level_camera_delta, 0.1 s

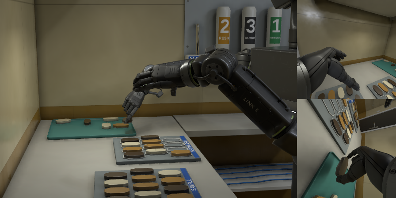R -82 391 1656, -51 86 4, -7 1 -100, 40, tips 13 4 105, 13 76 105, 5 37 53, -8 34 48, -18 34 44. L 18 178 1098, -30 62 73, 94 33 11, 81, tips 13 10 103, 18 -89 104, 3 -89 105, -11 -90 102, -24 -88 86. Base. Camera 1256, 0 19 98, 100 0 0

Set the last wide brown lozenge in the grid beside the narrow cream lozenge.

R538500449499464499485t500512500i500490500m500500500r499501499l500501499 L500500500 B500500500
